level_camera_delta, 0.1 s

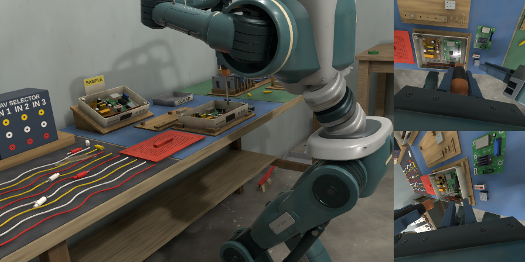R 136 259 1363, -41 74 -53, 46 67 58, 19. L 77 185 1299, 1 100 -1, 73 0 69, 29. Base. Camera 376, -3 31 95, 100 8 0

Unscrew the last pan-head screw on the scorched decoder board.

R500500500500500500500 L501500500501552499471 B500500500
